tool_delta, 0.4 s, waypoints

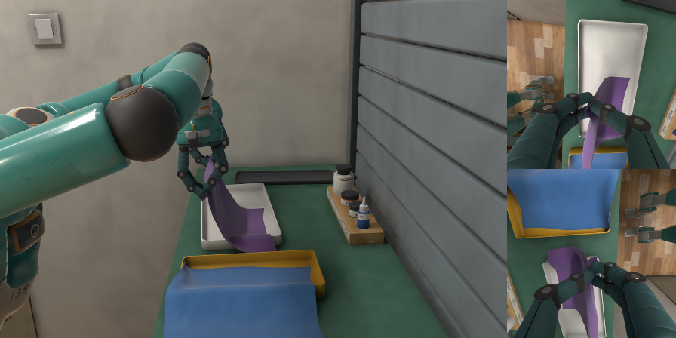R -106 328 897, 4 100 0, -100 4 -4, 0, tips 0 -5 143, 12 7 146, -12 6 145. L -115 332 1099, 8 100 1, 99 -8 8, 0, tips 0 7 142, 12 -6 145, -12 -6 145. Base. Camera 477, -1 31 95, 100 3 0

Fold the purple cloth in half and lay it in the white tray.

R467489421506500496500t500507496i500491496m500491496 L535510421502500502500t500493497i500506497m500506497 B500500500
